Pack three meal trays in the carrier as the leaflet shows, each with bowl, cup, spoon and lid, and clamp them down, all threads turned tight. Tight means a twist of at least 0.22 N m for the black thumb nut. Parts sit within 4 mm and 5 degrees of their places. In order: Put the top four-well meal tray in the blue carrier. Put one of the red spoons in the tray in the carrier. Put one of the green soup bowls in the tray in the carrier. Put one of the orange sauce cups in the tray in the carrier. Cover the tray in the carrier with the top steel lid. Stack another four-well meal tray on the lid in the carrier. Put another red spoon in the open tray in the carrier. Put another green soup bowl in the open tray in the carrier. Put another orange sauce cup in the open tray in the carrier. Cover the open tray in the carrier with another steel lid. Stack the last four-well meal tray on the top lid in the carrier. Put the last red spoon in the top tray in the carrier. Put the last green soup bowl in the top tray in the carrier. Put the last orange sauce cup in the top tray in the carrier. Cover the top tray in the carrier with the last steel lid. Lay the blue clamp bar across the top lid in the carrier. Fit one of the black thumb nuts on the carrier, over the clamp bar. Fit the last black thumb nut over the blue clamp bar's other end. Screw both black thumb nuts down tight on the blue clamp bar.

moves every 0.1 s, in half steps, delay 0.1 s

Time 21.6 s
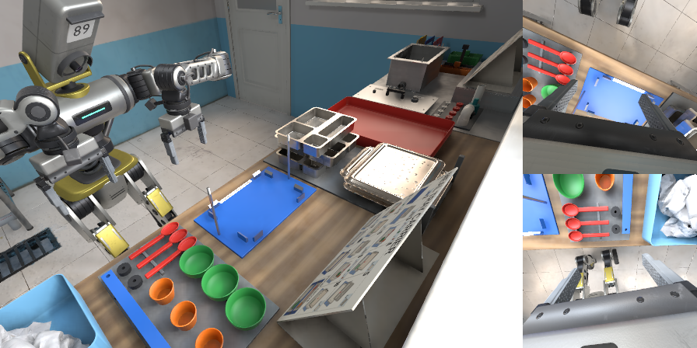C537 R390599372500600500447500415110e328555336 L435608425500600500552500585110e453567493

hold
R500494500 L500494500
R500480500e500482500 L500480500e500482500
R500464500e500464500 L500464500e500464500
R500454500e500456500 L500454500e500456500
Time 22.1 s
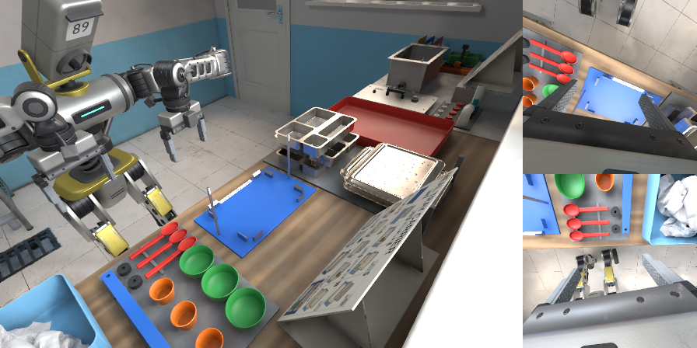C537 R390595372500600500447500415110e328551336 L435603425500600500552500585110e453563493

R500456500e500458500 L500456500e500456500
R500462500e500460500 L500462500e500460500
R500476500e500470498 L500476500e502472500
Re502486500
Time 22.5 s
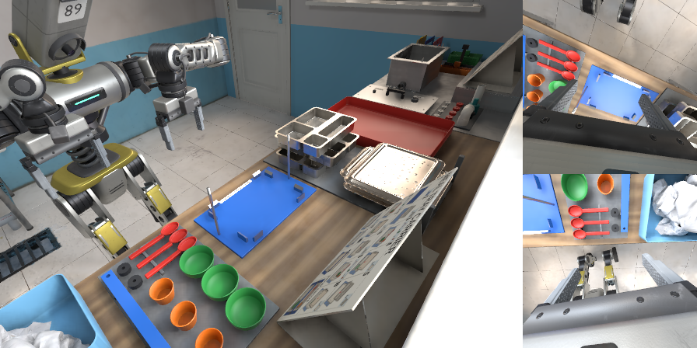C537 R390587372500600500447500415110e328543336 L435595425500600500552500585110e453555493

hold
hold
hold
hold
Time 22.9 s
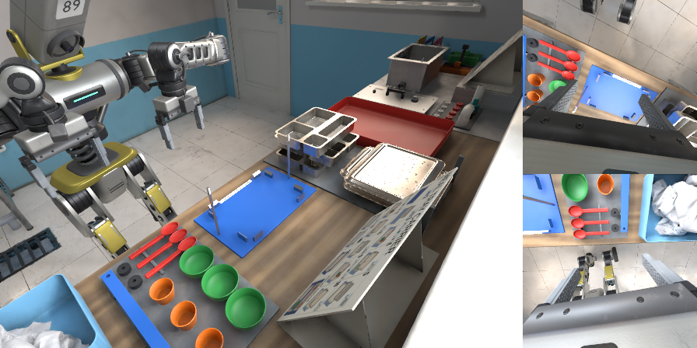C537 R390587372500600500447500415110e328543336 L435595425500600500552500585110e453555493

B500500502
B500500509
B500500519
B500500530
R502500502 B500500540
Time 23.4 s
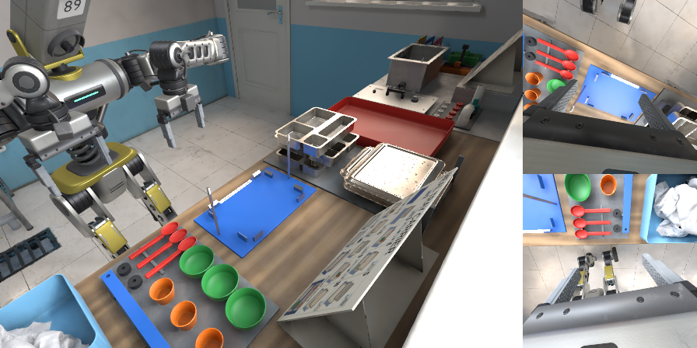C537 R393587374500600500451500413110e335542336 L436595429500600500549500587110e451555499

L500500502 B500500549
B500500557
B500500564
B500500570
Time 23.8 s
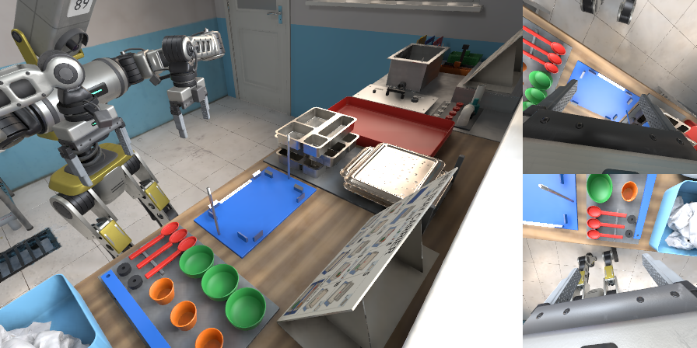C537 R404587382500600500463500407110e350542336 L439595442500600500537500593110e446555512

L500500502 B500500575
B500500578
B500500579
L500500500 B500500578
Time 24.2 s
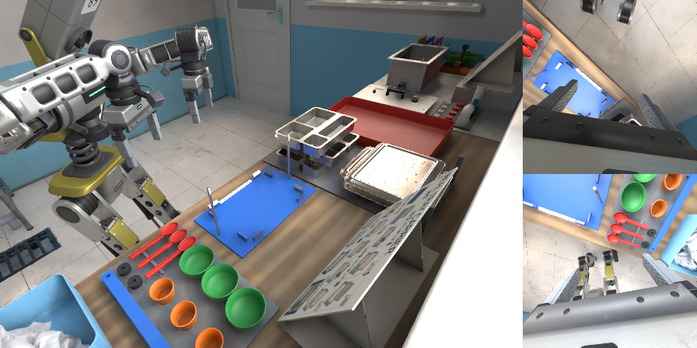C537 R420587398500600500484500401110e377542341 L441595465500600500515500599110e432555535

R500500500 B500500577
B500500574
B500500570
B500500564
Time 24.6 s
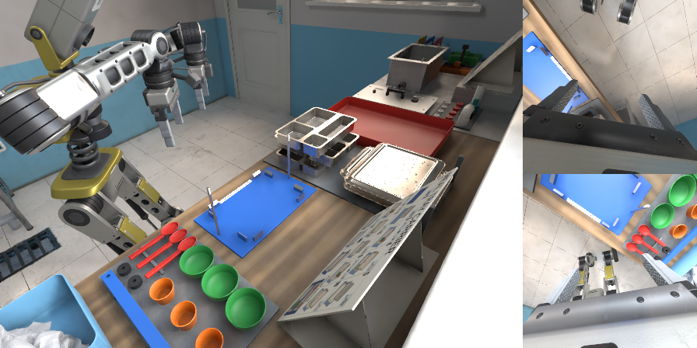C537 R434587421500600500510500401110e409542357 L436595491500600500489500599110e407555557

B500500557
B500500549
B500500539
L500500498 B500500529
